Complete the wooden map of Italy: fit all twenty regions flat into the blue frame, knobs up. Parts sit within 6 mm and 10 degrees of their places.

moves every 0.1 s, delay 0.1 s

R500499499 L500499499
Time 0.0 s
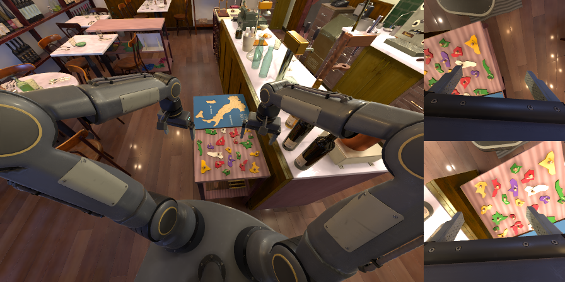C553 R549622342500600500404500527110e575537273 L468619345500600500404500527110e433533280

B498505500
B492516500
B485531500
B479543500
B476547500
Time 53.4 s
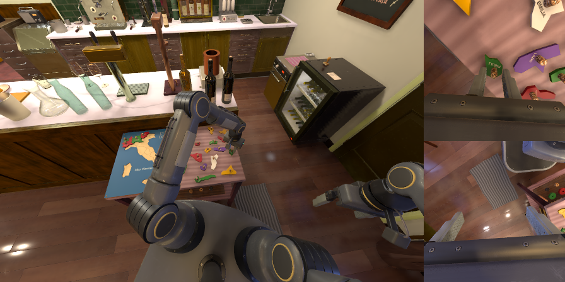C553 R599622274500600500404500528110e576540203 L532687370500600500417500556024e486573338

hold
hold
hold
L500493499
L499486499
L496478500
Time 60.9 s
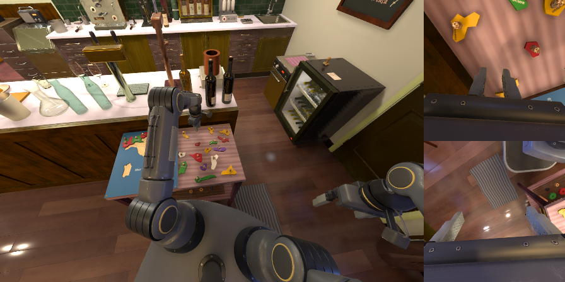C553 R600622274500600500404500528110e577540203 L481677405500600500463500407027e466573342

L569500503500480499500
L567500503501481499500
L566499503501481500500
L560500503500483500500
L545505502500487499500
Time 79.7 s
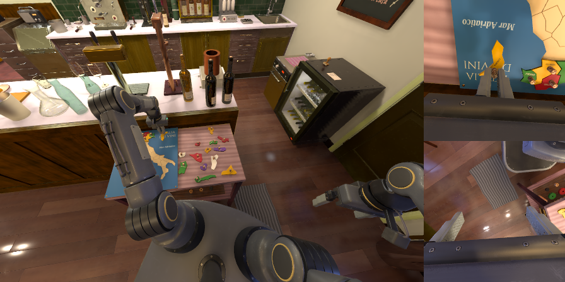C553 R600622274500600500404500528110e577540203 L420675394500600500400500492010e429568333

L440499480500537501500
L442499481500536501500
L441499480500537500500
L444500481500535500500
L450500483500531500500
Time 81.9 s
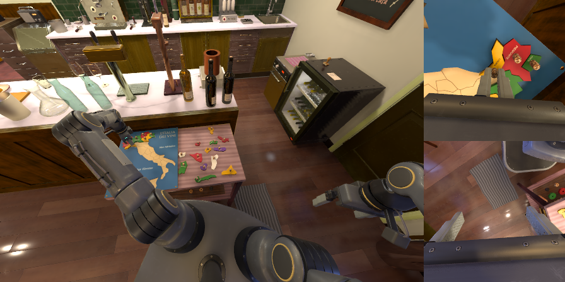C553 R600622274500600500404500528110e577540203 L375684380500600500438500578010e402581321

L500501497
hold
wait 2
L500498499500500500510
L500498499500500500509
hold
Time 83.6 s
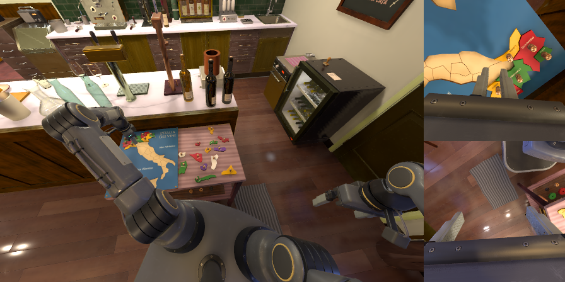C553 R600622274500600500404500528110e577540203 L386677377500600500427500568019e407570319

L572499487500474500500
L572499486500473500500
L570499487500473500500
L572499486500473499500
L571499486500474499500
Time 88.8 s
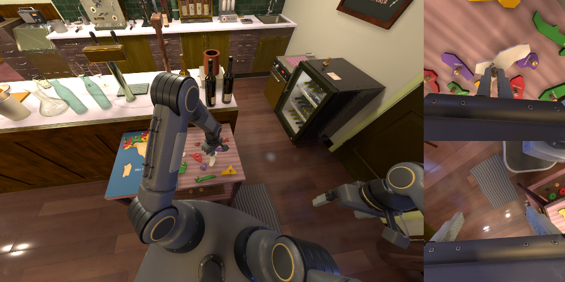C553 R599622274500600500404500528110e576540203 L500677357500600500425500434010e478551323

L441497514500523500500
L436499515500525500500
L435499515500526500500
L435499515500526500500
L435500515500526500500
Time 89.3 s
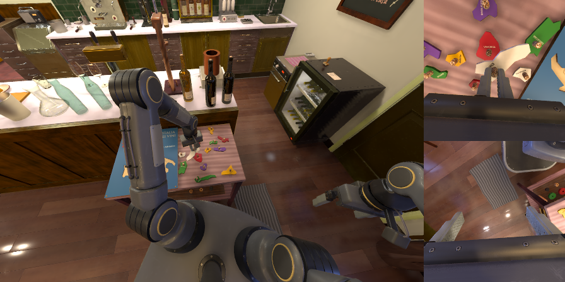C553 R600622274500600500404500528110e577540203 L472675364500600500405500468010e455550325

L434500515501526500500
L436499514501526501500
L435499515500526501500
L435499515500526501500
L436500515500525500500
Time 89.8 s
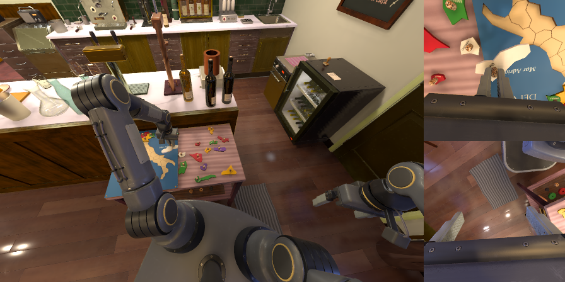C553 R600622274500600500404500528110e577540203 L439675372500600500401500513010e433555324

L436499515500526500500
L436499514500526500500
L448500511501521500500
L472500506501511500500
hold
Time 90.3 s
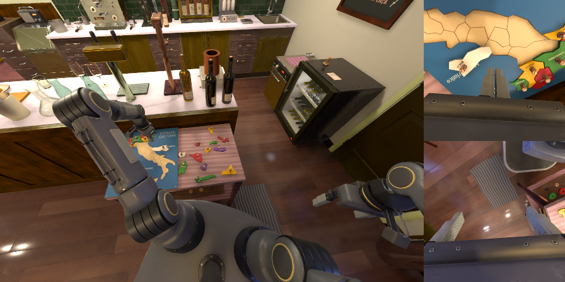C553 R600622274500600500404500528110e577540203 L407675379500600500415500553002e417564322

hold
L503496498500498500525
L507493497500496500500
L517491494500490501500
L528491491500485501500
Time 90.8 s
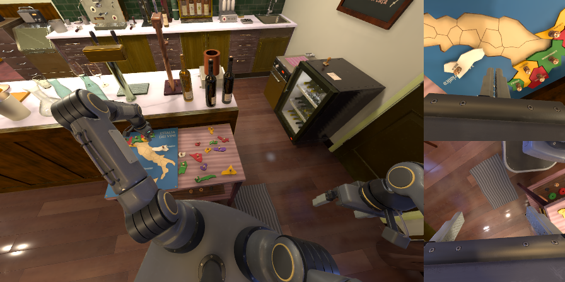C553 R600622274500600500404500528110e577540203 L407674379500600500415500553009e417564322

L537494489500480500500
L538498488500478500500
L532504489500481500500
L524509492500486500500
L512511495
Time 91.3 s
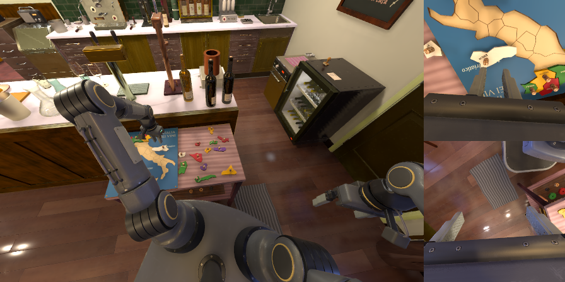C553 R600622274500600500404500528110e577540203 L422673375499600500403499524027e426557321

L504509498500497500500
L501505499
hold
hold
hold
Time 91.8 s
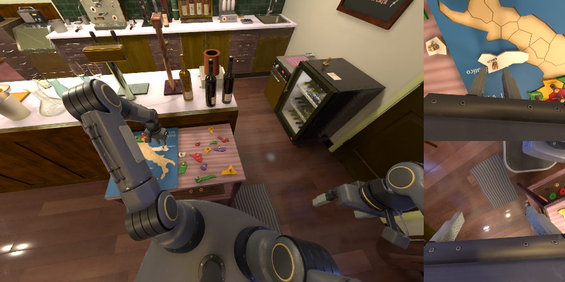C553 R600622274500600500404500528110e577540203 L426677374499600500401500517027e427558324

hold
L500503499
L499507499501500499500
L499512499
L499514499
L500513500
L500510499
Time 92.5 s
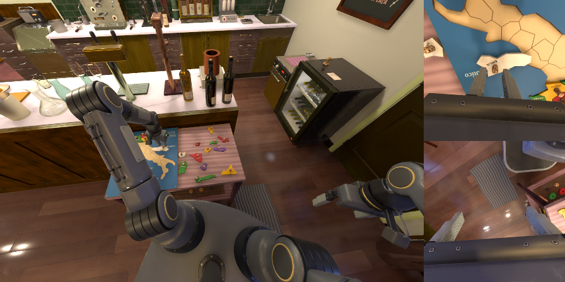C553 R600622274500600500404500528110e577540203 L426681374500600501401500517027e427560326

L500505499
hold
hold
L500499499500500500479
hold
hold
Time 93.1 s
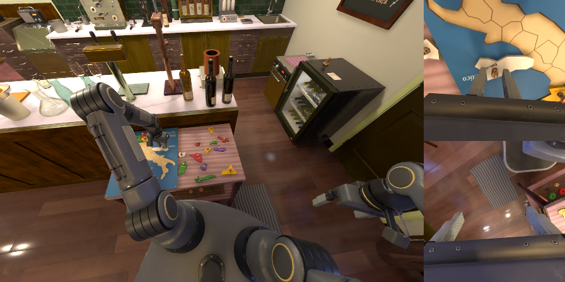C553 R600622274500600500404500528110e577540203 L426684374500600500401500517027e426562327

hold
hold
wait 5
L501499499
hold
hold
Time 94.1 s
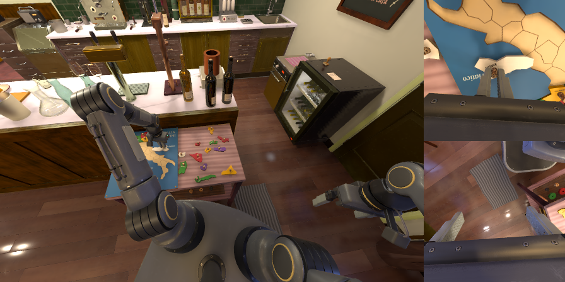C553 R600622274500600500404500528110e577540203 L426684374500600500401500517010e426562327

hold
L500494499
L499488499
L497481500500501500500
L492478502500502500500
L479482505499504500500
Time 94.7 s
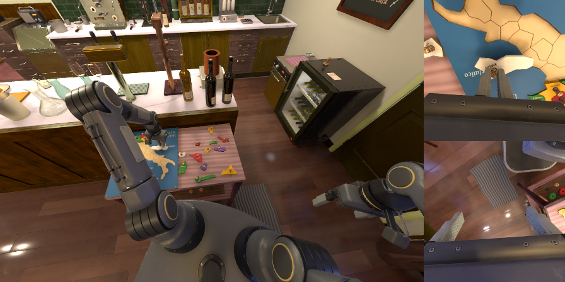C553 R600622274500600500404500528110e577540203 L425679374500600500402500518010e426560325

L465489509500506500500
L451496513500509500500
L443499515500511500500
L445500514500510500500
L455503511501508500500
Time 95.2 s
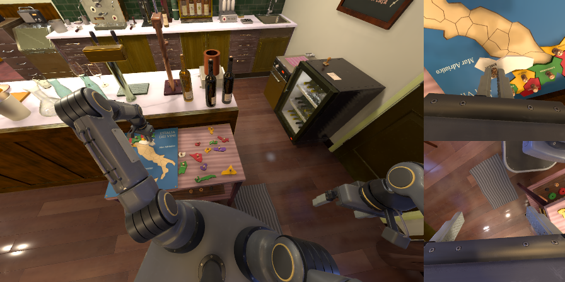C553 R600622274500600500404500528110e577540203 L404675380501600499405501531010e419563323

L471508507501505501500
L486513504501503501500
L495514501
L499512499
L500506499
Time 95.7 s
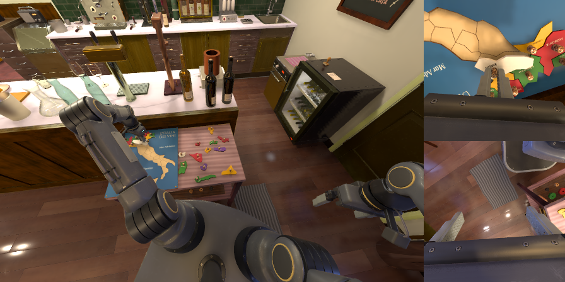C553 R600622274500600500404500528110e577540203 L393681383500600500407500538010e413572325

hold
L500499499
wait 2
L501500499
L501502499
L501503499
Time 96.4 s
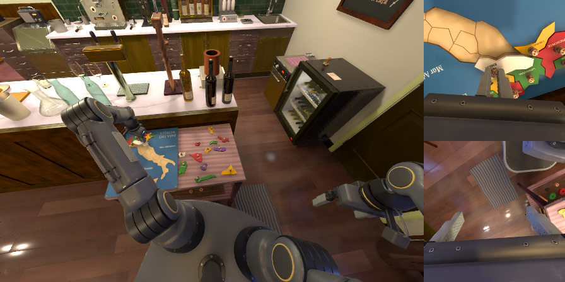C553 R600622274500600500404500528110e577540203 L393682383500600500407500538010e412573326

L500504499
L499504499
L499503499
L500502500
L501501500
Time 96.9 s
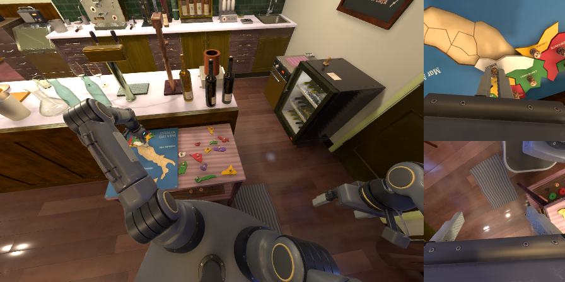C553 R600622274500600500404500528110e577540203 L393684383500600500407500538010e412574326

hold
hold
L501499499499499500510
L501499499499499500509
L501499500500500500500
hold
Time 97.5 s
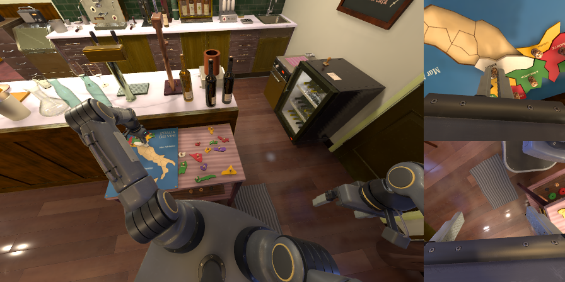C553 R600622274500600500404500528110e577540203 L393685383500600499407500537011e412575327

L500498499
L500494499
L500489499
L503483499
L508480497500498500508
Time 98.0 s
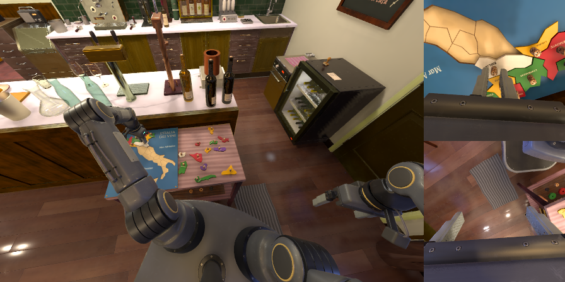C553 R600622274500600500404500528110e577540203 L393683383500600500407500537019e413574326

L521483493500496500500
L534490490500494500500
L547496486500491500500
L555498484500489500500
L561499483500488500500
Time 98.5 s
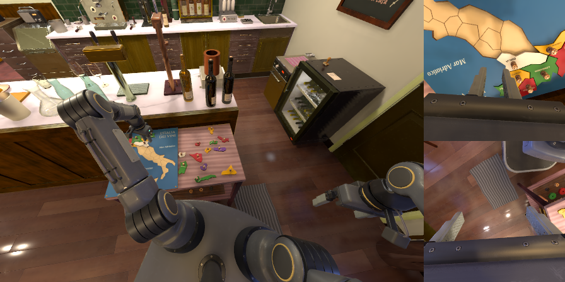C553 R600622274500600500404500528110e577540203 L405677380500600500404500529027e419565324

L562499483500488500500
L561499482500489500500
L561499482500489500500
L560499483500488499500e528489502
L561499483500488499500e530491502
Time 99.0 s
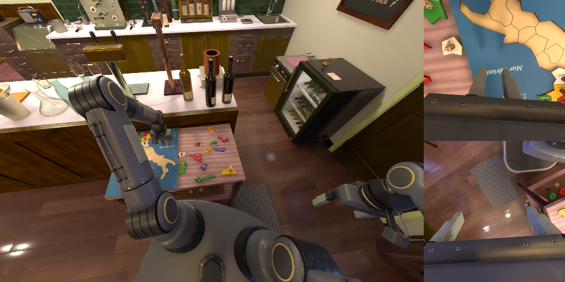C553 R600622274500600500404500528110e577540203 L437677371500600500400499509027e434555324

L560499483500488500500
L562499482499488500500
L558500483500489500500
L553501484500490499500
L541505488500492499500
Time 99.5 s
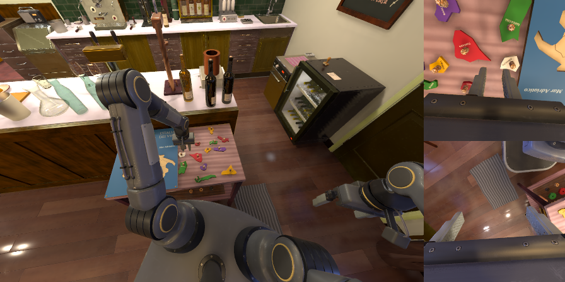C553 R600622274500600500404500528110e577540203 L467677363500600500401500489027e452551325

L528509492500494500500
L513511496500497500500
L505509498
L500505499
hold
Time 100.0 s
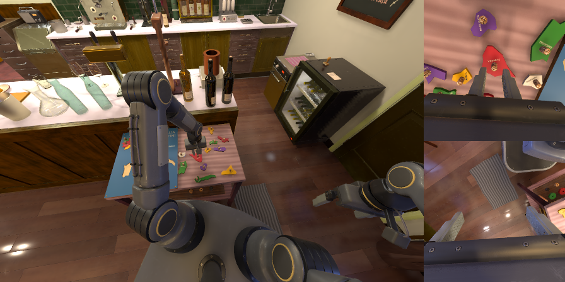C553 R600622274500600500404500528110e576540203 L480681360500600500402500480027e462553328

hold
L499503499
L499506499
L499509499
L500510500
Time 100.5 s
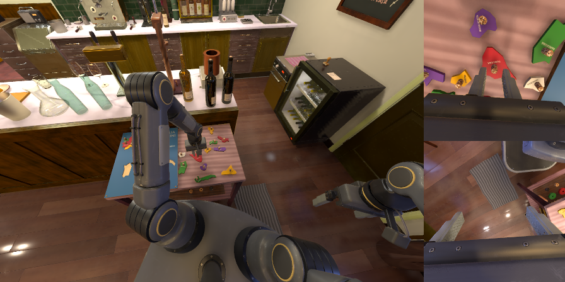C553 R600622274500600500404500528110e577540203 L480683359500600500402500480027e463554329

L500509500
L500507499
L499504499
hold
hold
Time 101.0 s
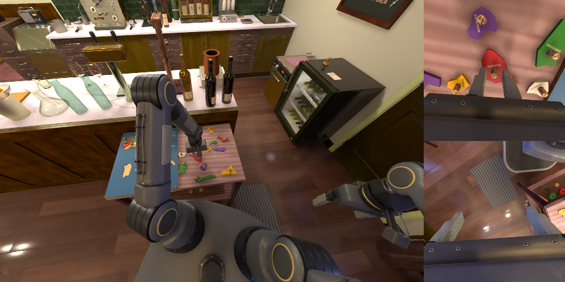C553 R600622274500600500404500528110e577540203 L480687359500600500402500480027e464557331

L500499500500500500479
hold
hold
hold
hold
hold
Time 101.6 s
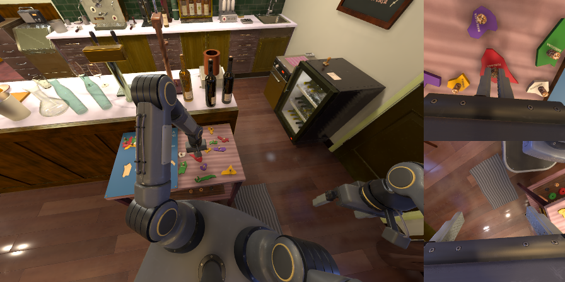C553 R600622274500600500404500528110e577540203 L480687360500600500402500480010e464557331

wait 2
L499493499
L499486499
L496478500
L491474500500501500500
L478477502500503500500
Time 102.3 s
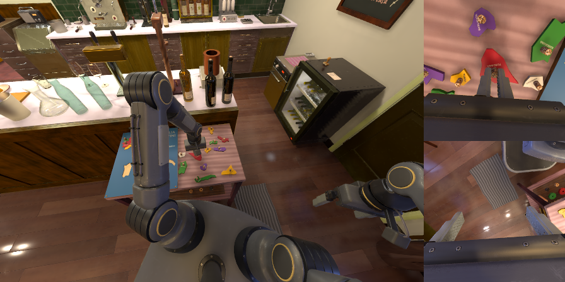C553 R600622274500600500404500528110e576540203 L479681360500600500402500480010e462554328

L463483505500504500500
L448492507500505500500
L437497508500506500500
L433499508500507500500
L432499509500507500500
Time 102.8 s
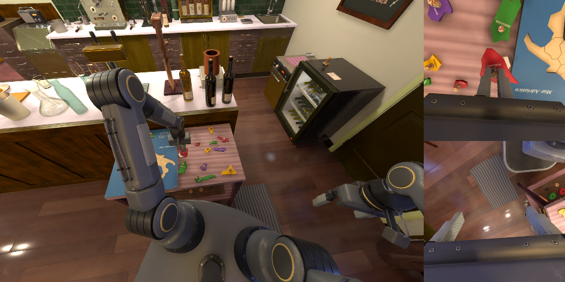C553 R600622274500600500404500528110e577540203 L456675363500600500401500489010e447550323

L433499509500507500500
L431500509501507501500
L431500508501507501500
L433500508500507500500
L433499509500507500500
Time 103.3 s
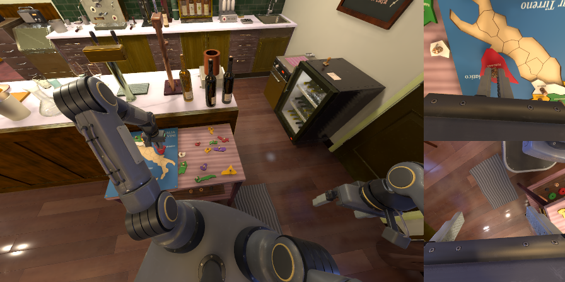C553 R600622274500600500404500528110e577540203 L422675367500600500400500501010e429554320

L435499509500506500500
L444500507500505501500
L454503505500505501500
L472508503
L485514502501502500500
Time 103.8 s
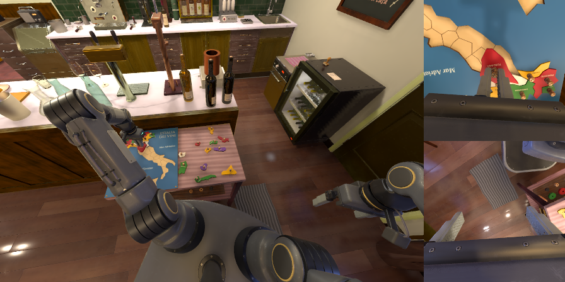C553 R600622274500600500404500528110e577540203 L393676371500600499401500511010e416562319

L496514500
L499512500
L501506499
hold
L500499499
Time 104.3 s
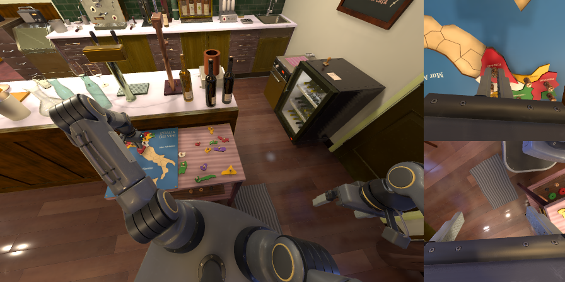C553 R600622274500600500404500528110e577540203 L391682372500600500401500512010e413567321

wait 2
L501500499
L501501499500501500500
L501503499
L500504500500500500500
L500504500
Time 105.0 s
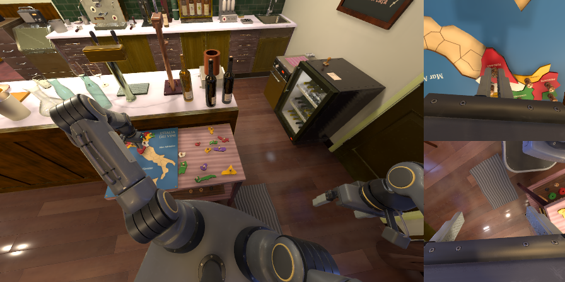C553 R600622274500600500404500528110e577540203 L391683372500600500401500513010e413568322

L500504500
L499503499
L499502499
hold
hold
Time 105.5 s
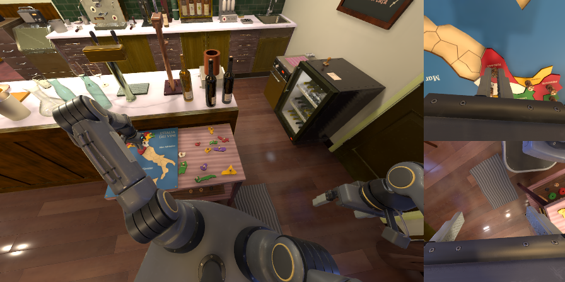C553 R600622274500600500404500528110e577540203 L391685372500600500401500512010e412569323

hold
L500499499500500500510
L500499499500500500509
hold
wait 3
L500496499
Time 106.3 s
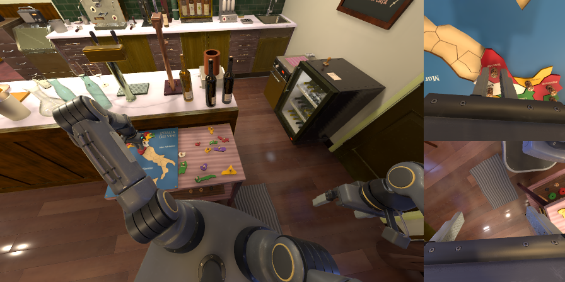C553 R600622274500600500404500528110e577540203 L391685372500600500401500512019e412569323

L500491499
L502485500
L506481500
L517482501500498500508
L532487503500496500500
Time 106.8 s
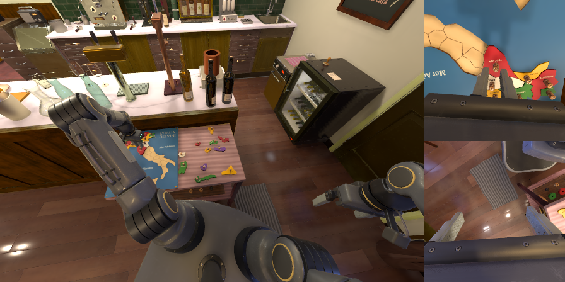C553 R600622274500600500404500528110e577540203 L392679372500600500401500512019e413566321

L547493506500495500500e519488504
L561497507500494500500e524489508
L568499508500492500500
L573499509500492500500
L571499509500492500500
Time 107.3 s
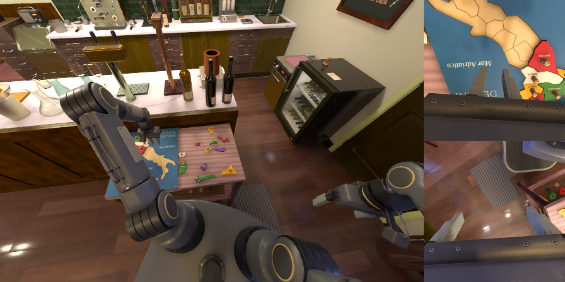C553 R600622274500600500404500528110e577540203 L420677376500600500400500501027e424560324

L571499508500492500500
L570500508500492500500
L572500508500492500500
L571499509500492500500
L571499509500491499500
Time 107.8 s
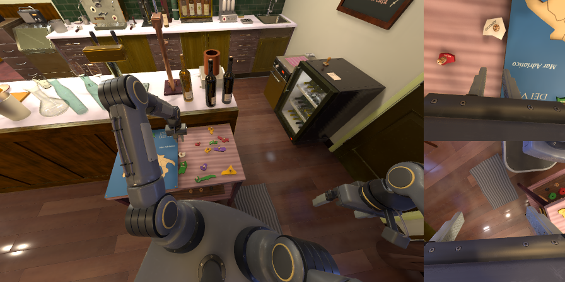C553 R600622274500600500404500528110e577540203 L456677381499600500401499487027e444558331

L570499508500491499500
L571499508501492500500
L570499508501493500500
L564500508500493500500
L553503506500494499500
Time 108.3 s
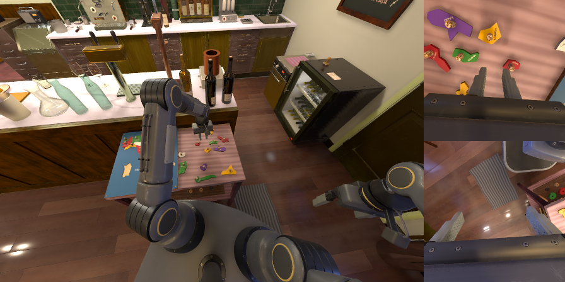C553 R599622274500600500404500528110e576540203 L491677385499600500404499473027e467562335

L540508504500495499500
L523510502
L510510501
L502507500
L499503500
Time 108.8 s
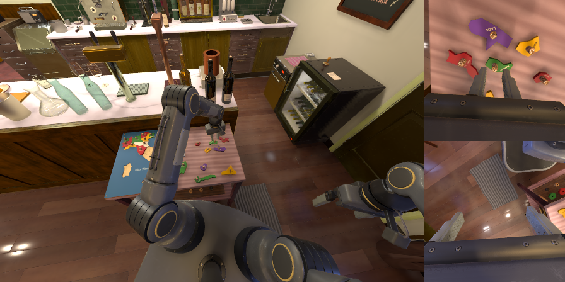C553 R599622274500600500404500528110e576540203 L506681387500600500405500467027e479568337

hold
hold
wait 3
L498500499
hold
hold
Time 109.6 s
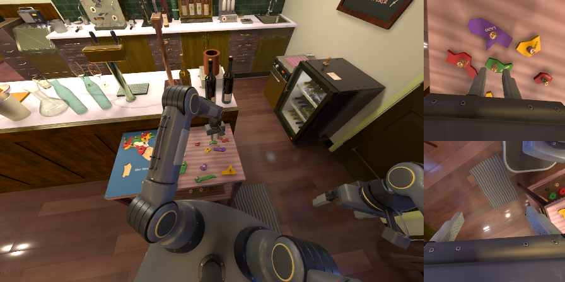C553 R599622274500600500404500528110e576540203 L506682387500600500405500468027e479569338

hold
L500502500
L500505500
L500508499
L499509499
L499509500
